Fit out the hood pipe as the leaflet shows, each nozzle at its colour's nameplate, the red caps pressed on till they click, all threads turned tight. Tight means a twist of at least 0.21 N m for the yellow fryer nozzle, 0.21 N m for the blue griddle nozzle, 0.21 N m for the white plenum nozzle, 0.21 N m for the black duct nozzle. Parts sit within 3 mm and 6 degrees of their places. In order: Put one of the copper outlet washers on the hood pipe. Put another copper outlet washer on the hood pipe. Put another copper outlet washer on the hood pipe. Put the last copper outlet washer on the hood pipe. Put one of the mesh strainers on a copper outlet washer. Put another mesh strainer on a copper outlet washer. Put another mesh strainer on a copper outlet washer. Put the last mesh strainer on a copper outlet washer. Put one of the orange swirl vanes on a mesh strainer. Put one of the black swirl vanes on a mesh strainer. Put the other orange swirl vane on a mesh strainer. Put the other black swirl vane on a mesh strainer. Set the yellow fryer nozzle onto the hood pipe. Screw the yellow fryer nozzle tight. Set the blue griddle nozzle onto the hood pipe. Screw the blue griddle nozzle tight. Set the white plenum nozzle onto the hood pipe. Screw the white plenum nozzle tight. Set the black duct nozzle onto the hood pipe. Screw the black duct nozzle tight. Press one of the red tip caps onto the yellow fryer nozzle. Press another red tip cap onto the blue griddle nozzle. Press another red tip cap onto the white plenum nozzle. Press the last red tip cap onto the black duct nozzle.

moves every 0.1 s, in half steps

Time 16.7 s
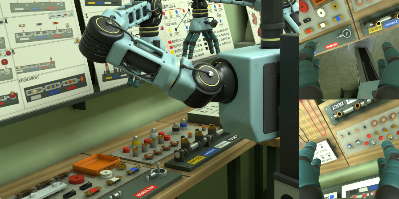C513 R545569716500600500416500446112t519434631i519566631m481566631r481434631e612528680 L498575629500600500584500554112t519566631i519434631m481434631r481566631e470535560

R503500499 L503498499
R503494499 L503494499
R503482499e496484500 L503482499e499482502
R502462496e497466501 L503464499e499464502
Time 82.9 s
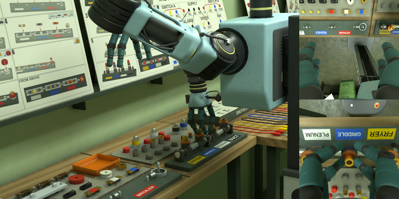C513 R541629670508599494441500419019t519482631i519518631m481515631r481485630e599561714 L484554603500600500560500580112t519566631i519434631m481434631r481566631e482514528

R500500500500502500500m500499497r500502497
Rm500500498r500501498
Rm500500499r500499499
R501496498m500501500r500498500
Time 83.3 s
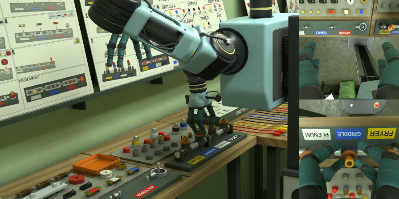C513 R540629670508599494440500420028t519478631i519523631m481517628r481484628e599561714 L484554603500600500560500580112t519566631i519434631m481434631r481566631e482514528

R497480501m500502501r500498501
R486462506500498500500m500503502r500496502
R459458520m500504502r500496502
R429464532m500504502r500496502
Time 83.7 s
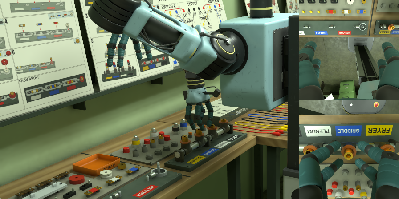C513 R539625670508599494440500420029t519478631i519523631m481519630r481481629e597559714 L484554603500600500560500580112t519566631i519434631m481434631r481566631e482514528

R406478543
R394488548e427490482
R389498550
R389506550
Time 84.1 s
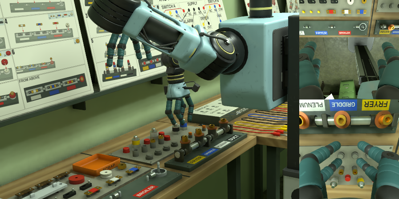C513 R523622678509599493441500419029t519478631i519523631m481522631r481478631e585558711 L484554603500600500560500580112t519566631i519434631m481434631r481566631e482514528

R397526547
R405544545
R425570535
R450586525
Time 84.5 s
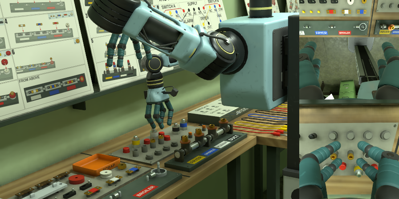C513 R503629687510599493441500419029t519478631i519523631m481522631r481478631e572561704 L484554603500600500560500580112t519566631i519434631m481434631r481566631e482514528

R476586513
R493572505
R500548500
R502524501503500504500
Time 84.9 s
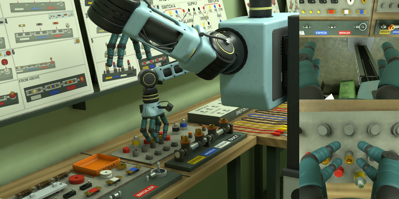C513 R499642689509599493441500419029t519478631i519523631m481522631r481478631e568567700 L484554603500600500560500580112t519566631i519434631m481434631r481566631e482514528

hold
hold
hold
Rt500505500i500495500m500495500r500505500
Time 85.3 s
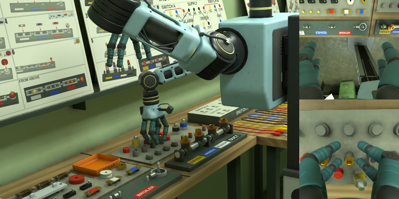C513 R499643689508600494441500419029t519478631i519523631m481522631r481478631e569567700 L484554603500600500560500580112t519566631i519434631m481434631r481566631e482514528

hold
Rt500505500i500495500m500495500r500505500
Rt500505500i500495500m500495500r500505500
Rt500502499i500497499m500497499r500503499
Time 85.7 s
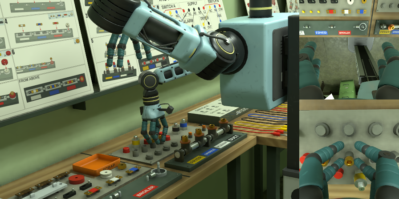C513 R499643689508600494441500419015t519485631i519516631m481517631r481483631e569567700 L484554603500600500560500580112t519566631i519434631m481434631r481566631e482514528

Rt500505498i500493497m500492497r500508497
Rt500507497i500489496m500488495r500512495
R503494499i500490496m500487495r500512495
R503490499
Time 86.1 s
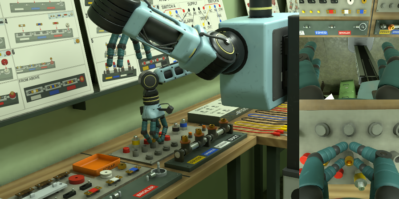C513 R499643689508600494441500419001t519491629i519508628m481515630r481485630e569567700 L484554603500600500560500580112t519566631i519434631m481434631r481566631e482514528

R503480499i500497499
R504472500i500499500m500489496r500511496
R504454500e502474510
R504436500
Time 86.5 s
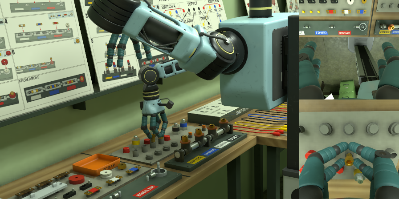C513 R500637689508600494441500419000t519491628i519506627m481515630r481485630e569565701 L484554603500600500560500580112t519566631i519434631m481434631r481566631e482514528

R513412500i500499500m500490496r500510496
R530398499i500501500
R565412499t500495503i500508504m500505503r500496503
R601438498m500507504r500493504
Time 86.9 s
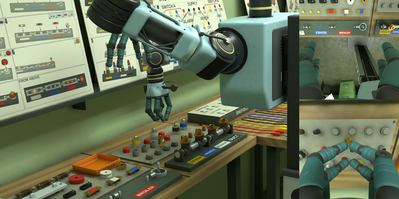C513 R506621688507600495441500419004t519489630i519510629m481510629r481490629e575558706 L484554603500600500560500580112t519566631i519434631m481434631r481566631e482514528

R627468500e605478549
R639484499m500503501e618486542
R641494498t500499500e618488531
R642500496
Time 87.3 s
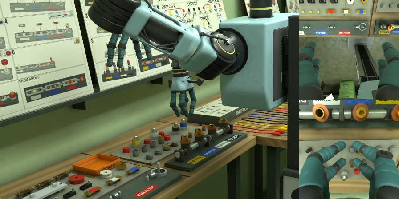C513 R529618688506600495441500419011t519486631i519514631m481514631r481486631e595555714 L484554603500600500560500580112t519566631i519434631m481434631r481566631e482514528

R638504496
R631508495
R609518496
R581528498
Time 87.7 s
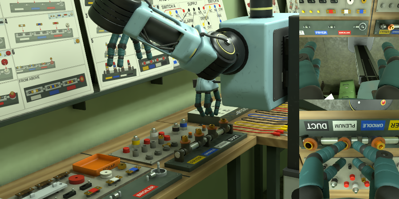C513 R550620688507600495441500419011t519486631i519514631m481514631r481486631e616554715 L485554603500600500560500580112t519566631i519434631m481434631r481566631e482514528

R547526499
hold
R507504499
hold
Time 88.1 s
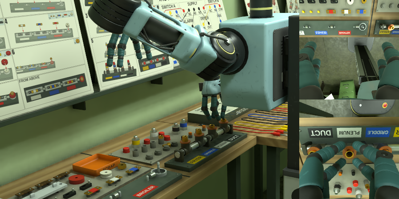C513 R554623688508600494441500419011t519486631i519514631m481514631r481486631e621555714 L484554603500600500560500580112t519566631i519434631m481434631r481566631e482514528

hold
R492498498498494504500t500495500i500505500m500505500r500495500
R478498500496486509500t500490500i500510500m500510500r500490500
R463498502494476517500
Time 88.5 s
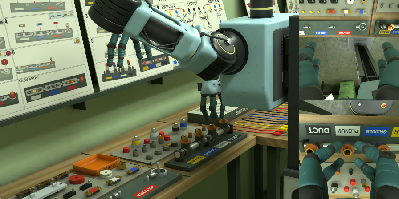C513 R552623688505600493445497417024t519479631i519520631m481520631r481480631e621555714 L484554603500600500560500580112t519566631i519434631m481434631r481566631e482514528

R453498501494470522500
R448498501495464524500i500503500
R446498500495464524500
R446496500496464527500
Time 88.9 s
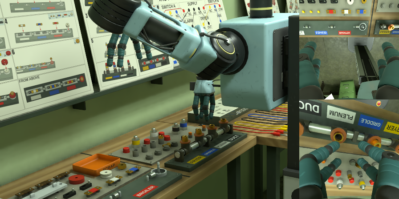C513 R542623688494599489464488407031t519476631i519524631m481524631r481476631e619555715 L484554603500600500560500580112t519566631i519434631m481434631r481566631e482514528

R446496500496464527500
R446496500498464528500
R446496500499464529500
R448496501501464530500
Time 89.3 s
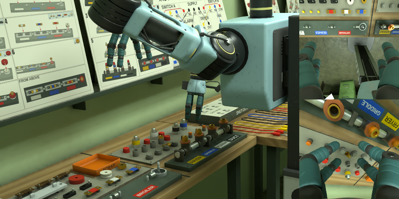C513 R532622689481597485488482402032t519476631i519524631m481524631r481476631e617556715 L484554603500600500560500580112t519566631i519434631m481434631r481566631e482514528

R448496501501464530500
R450496502503464530500e488500501
R451498500504466529500
R455498500506466529500
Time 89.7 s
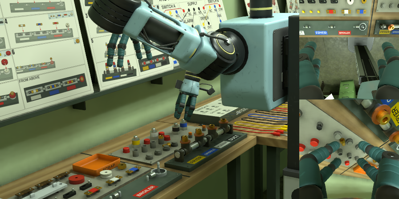C513 R523622689468593481512484402032t519476631i519524631m481524631r481476631e614557715 L484554603500600500560500580112t519566631i519434631m481434631r481566631e482514528

R460500500506466529500
R464502500507466532500
R469504500509468531500
R471508499509470531500
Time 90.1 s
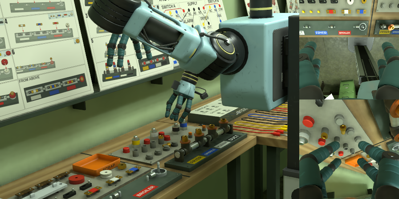C513 R517622689458588477532491406032t519476631i519524631m481524631r481476631e614559715 L484554603500600500560500580112t519566631i519434631m481434631r481566631e482514528

R469516500510472529500
R464544500506480521500
R462570501504490511500
R472580502
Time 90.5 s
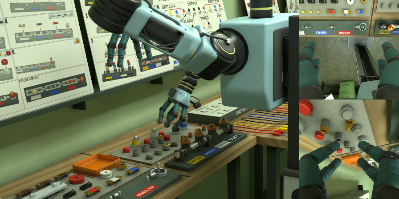C513 R509630689450583474545499411032t519476631i519524631m481524631r481476631e611563714 L484554603500600500560500580112t519566631i519434631m481434631r481566631e482514528

R487572500
R498546499
hold
hold
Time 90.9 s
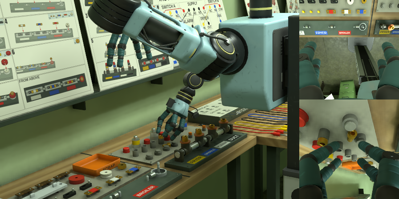C513 R508638690450583475545500411032t519476631i519524631m481524631r481476631e608567713 L484554603500600500560500580112t519566631i519434631m481434631r481566631e482514528

hold
hold
R498508495
R496516494
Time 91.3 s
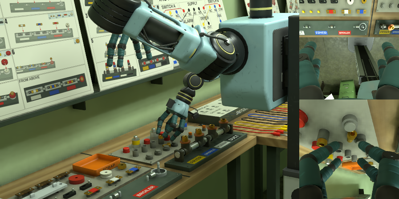C513 R508639689450583475545500411032t519476631i519524631m481524631r481476631e607567713 L484554603500600500560500580112t519566631i519434631m481434631r481566631e482514528

R498524495
R499526497
R501524498
R501520498
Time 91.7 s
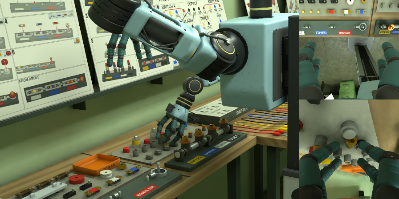C513 R508643689450583475545500411032t519476631i519524631m481524631r481476631e606569712 L484554603500600500560500580112t519566631i519434631m481434631r481566631e482514528

R503514499
R503508499
hold
R501500498
hold
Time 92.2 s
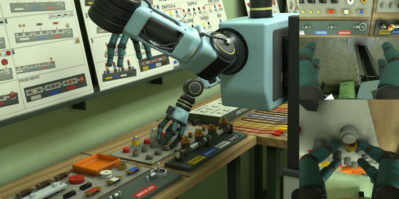C513 R508645689450583475545500411032t519476631i519524631m481524631r481476631e606570712 L484554603500600500560500580112t519566631i519434631m481434631r481566631e482514528

hold
Rt500510500i500495500m500490500r500505500
hold
Rt500505500i500495500m500495500r500505500
Rt500503500i500494500m500496500r500505500
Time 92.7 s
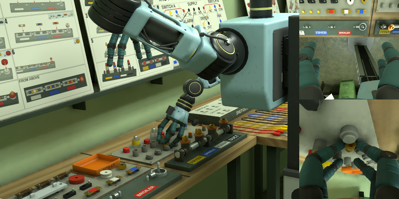C513 R508645689450583475545500411019t519484631i519519631m481516631r481481631e605570712 L484554603500600500560500580112t519566631i519434631m481434631r481566631e482514528

Ri500495500r500505500
Rt500502499i500498499m500497499r500502499
Rt500505498i500494497m500493497r500506497
Rt500504498i500496498m500495498r500503498
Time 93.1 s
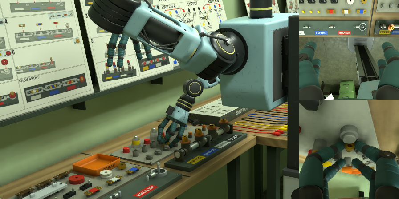C513 R508645689450583475545500411014t519486631i519517631m481511630r481486630e605570712 L484554603500600500560500580112t519566631i519434631m481434631r481566631e482514528

Rt500503499i500495499
Ri500496499r500501500
hold
hold
R501496498i500495498
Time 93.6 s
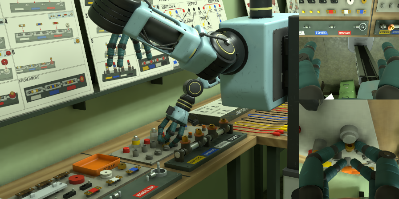C513 R508645689450583475545500411014t519486630i519517631m481510629r481488629e605570712 L484554603500600500560500580112t519566631i519434631m481434631r481566631e482514528

R501492498
R503486499m500499500r500501500
R503478499t500503499e500486504
R503464499i500495499
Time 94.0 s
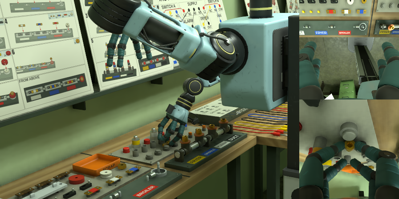C513 R508643689450583475545500411014t519486631i519516630m481509629r481488629e606569713 L484554603500600500560500580112t519566631i519434631m481434631r481566631e482514528

R501450498t500504499
R499440497503506490500i500494499m500499500r500501500
R496438498505512480500i500494498
R495436497509518473500t500504499i500493498m500498500r500502500
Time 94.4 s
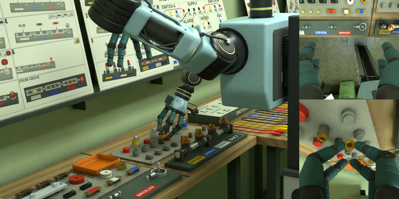C513 R508634689453585477542499409014t519487631i519517631m481508629r481489629e606564714 L484554603500600500560500580112t519566631i519434631m481434631r481566631e482514528

R496436498512520470500t500505498i500492497m500498499r500502499
R507436499513522469500m500498499r500502499
R516440499513522469500t500505499i500493498r500501500
R521456502504522469500t500504499m500501500
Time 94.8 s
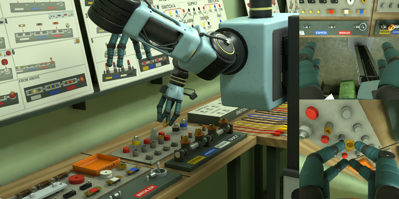C513 R508623689467594489530499405013t519487631i519516631m481507628r481491629e600559714 L484554603500600500560500580112t519566631i519434631m481434631r481566631e482514528

R521472502495522469500
R521484503488522470500i500494499m500501501r500499501
R521490503485522468500t500503499i500495499m500502501r500497501
R524494505485522468500t500502499i500496499m500503501
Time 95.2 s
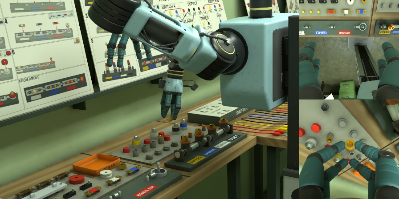C513 R512620690483598487516490402014t519487631i519517631m481508629r481490629e596557714 L484554603500600500560500580112t519566631i519434631m481434631r481566631e482514528

R529496505485522468500t500502500i500497499m500503501r500496501e479492497
R533498505486522469500t500501500
R536498504489522468500
R538498505489522468500
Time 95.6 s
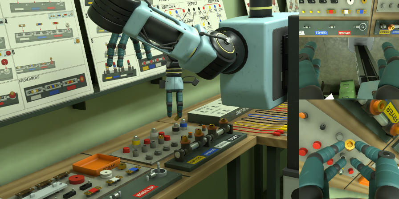C513 R518619691499598480500480402015t519486631i519517631m481510630r481487630e594556714 L484554603500600500560500580112t519566631i519434631m481434631r481566631e482514528

R538500505490522466500i500498499m500502500r500499500
R538500505492522467500
R538500503493522465500r500499500
R540500504493520465500t500502499i500496499m500499500r500501500
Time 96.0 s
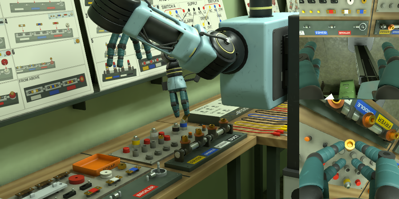C513 R525619691515595473482476405015t519486631i519517631m481512630r481486630e592556713 L484554603500600500560500580112t519566631i519434631m481434631r481566631e482514528

R540500504493520465500t500504498i500494498m500497499r500502499
R540500504495520464500i500493498m500496499r500503499
R538502503497520465500t500504499r500503499
R537502502498520463500t500505499i500491497m500496499r500504499
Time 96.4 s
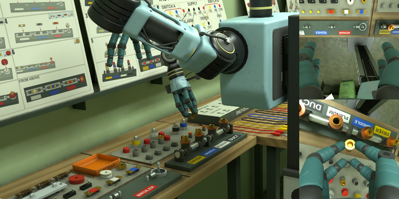C513 R532620692531589467465478409014t519487631i519517631m481509629r481488630e590557713 L484554603500600500560500580112t519566631i519434631m481434631r481566631e482514528

R533504501498520463500
R530504502498518463500i500493498m500499500r500501500
R528506502500518464500t500503499i500495499m500502501r500499501e473504491
R525506503500516464500i500496499m500503501r500497501
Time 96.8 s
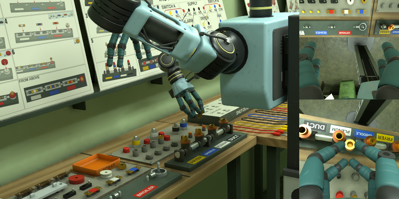C513 R537620692545580461451486414014t519487631i519517631m481507629r481490629e587559712 L484554603500600500560500580112t519566631i519434631m481434631r481566631e482514528

R525506503502516463500t500502499i500497499m500504501r500497501
R533510501501514467500r500497501
R542516501502512472500t500501500i500497499r500497501e495506497
R542530501502506483500i500498499m500502501e502500501
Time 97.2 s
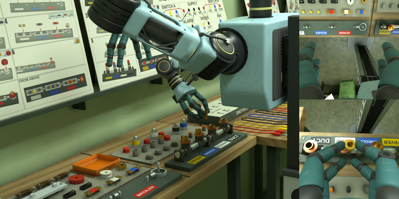C513 R542622693556571457442496418014t519487631i519517631m481510630r481487630e584560710 L484554603500600500560500580112t519566631i519434631m481434631r481566631e482514528

R535538502
R522530500
Rr500499500
Rm500501500
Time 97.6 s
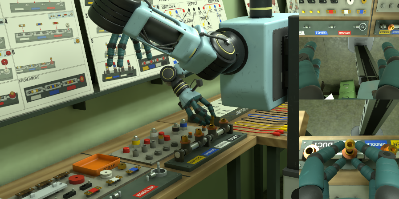C513 R547627693559568456441500419015t519486632i519517631m481512631r481486631e585561711 L484554603500600500560500580112t519566631i519434631m481434631r481566631e482514528

Rr500499500
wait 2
R500502500499500502500
R500504500496500505500
R500508500
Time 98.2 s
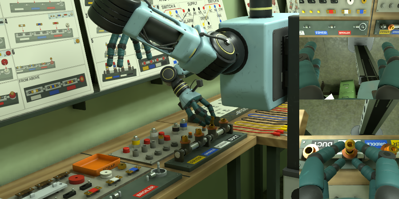C513 R547628693559568456441499419015t519486632i519517631m481513631r481485631e586561711 L484554603500600500560500580112t519566631i519434631m481434631r481566631e482514528

R501510498496500503500
R503512499
R503512499
R503512499
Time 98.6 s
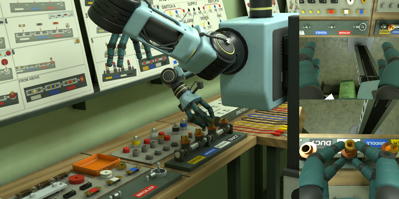C513 R547630693558568455441497419015t519486632i519517631m481513631r481485631e585562710 L484554603500600500560500580112t519566631i519434631m481434631r481566631e482514528

R503512499
R501514498
R501514498
R501514498
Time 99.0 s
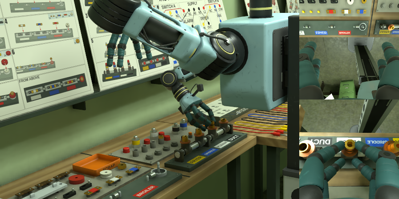C513 R547632693558568455441497419015t519486632i519517631m481513631r481485631e585563710 L484554603500600500560500580112t519566631i519434631m481434631r481566631e482514528

R503510499
R503506499
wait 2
Ri500499500
R501500498500502500500t500501500
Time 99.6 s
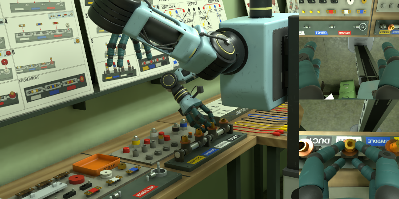C513 R547634693558568455441497419015t519486632i519517631m481513631r481485631e584564710 L484554603500600500560500580112t519566631i519434631m481434631r481566631e482514528

Rt500499500i500501500m500501500r500499500
Rt500497500i500503500m500503500r500497500
Rt500495500i500505500m500506500r500494500
R503496499t500490499i500506500m500508500r500494500
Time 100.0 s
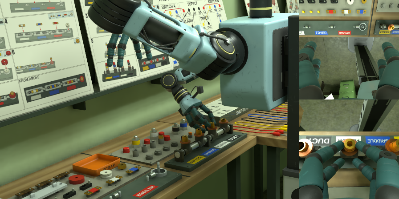C513 R547634693558568454440497420020t519483632i519520631m481515631r481482631e584564710 L484554603500600500560500580112t519566631i519434631m481434631r481566631e482514528

R503474499t500493499i500503500m500507500
R503448499502498501500t500497499
R501418498503498499500e512458512
R499398497505498498500r500499500e507450512
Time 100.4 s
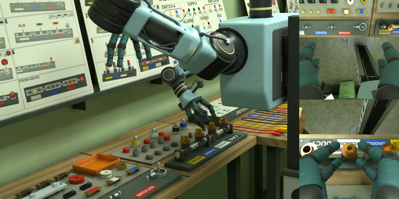C513 R547626693558569456441497419030t519477631i519523631m481522631r481478631e586560711 L484554603500600500560500580112t519566631i519434631m481434631r481566631e482514528

R489400499508498502500e500440509
R475414501510498507500e494446504
R455446505515500519500e485456499
R437474507521500526500
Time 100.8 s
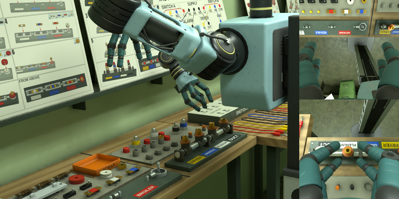C513 R543612694555574461442500419030t519477631i519523631m481522631r481477631e587551712 L484554603500600500560500580112t519566631i519434631m481434631r481566631e482514528

R427492509524500532500
R422500509525500535500
R423504507524502536500
R427506509526502537500
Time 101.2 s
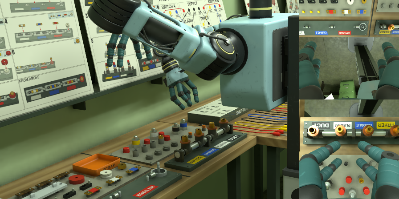C513 R529612696539588472441501419030t519477631i519523631m481522631r481477631e583548711 L484554603500600500560500580112t519566631i519434631m481434631r481566631e482514528

R434512508526500537500
R441518507526500537500
R448526506526502537500
R454536504523502536500
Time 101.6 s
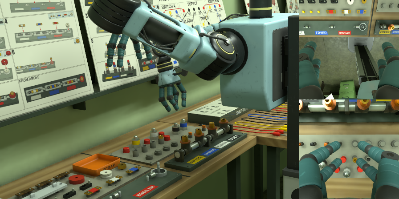C513 R517615697519597487441501419030t519477631i519523631m481522631r481477631e582547711 L484554603500600500560500580112t519566631i519434631m481434631r481566631e482514528

R453560506516500526500
R452584508508500515500
R461604507
R474610503
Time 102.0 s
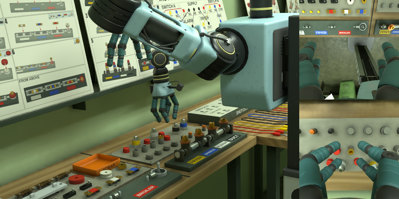C513 R509627699509599493441500419030t519477631i519523631m481522631r481477631e578553709 L484554603500600500560500580112t519566631i519434631m481434631r481566631e482514528

R488598501
R498576499
R504546500
hold
